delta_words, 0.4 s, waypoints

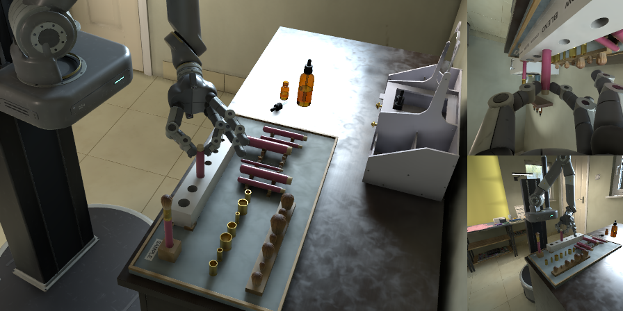R -50 730 901, 16 42 -89, 98 0 18, 11, tips 0 -18 175, 30 95 176, 0 17 177, -30 95 177. Base. Camera 865, 2 64 77, 100 -3 0

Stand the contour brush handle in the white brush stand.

R right 0 tipaway 0 close 1t500498500i500500500m500502500r500500500
